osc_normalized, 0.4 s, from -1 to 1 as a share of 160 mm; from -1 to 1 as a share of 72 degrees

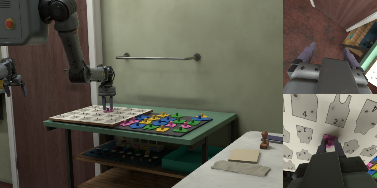R 542 -215 48, 0 0 -100, 24 -97 0, 30. L 438 331 131, 41 9 -91, 21 -98 0, 94. Base. Camera -1615 -1204 503, 93 34 -16, 34 -94 -3

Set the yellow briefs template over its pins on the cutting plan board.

[-0.081, -0.313, 0.153, -0.001, -0.001, -0.092, 0.35, 0.000, 0.000, 0.000, 0.000, 0.000, 0.000, -1.00, 0.000, 0.000, 0.000]
